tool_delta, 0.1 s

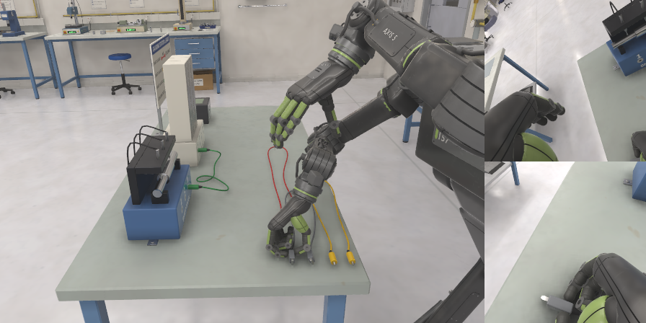R 95 565 709, 18 88 -45, -97 22 4, 5, tips 17 32 107, 18 61 108, 6 44 74, -10 40 66, -21 40 59. L 111 258 678, 0 100 0, 98 0 20, 96, tips 15 12 123, 21 -106 124, 4 -106 125, -13 -107 122, -28 -104 102. Base. Camera 1446, -1 41 91, 100 3 0

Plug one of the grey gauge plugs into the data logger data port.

R499504502495500497499t500498500i501495500m499500501r500500500l499500500 L500500500 B500500500
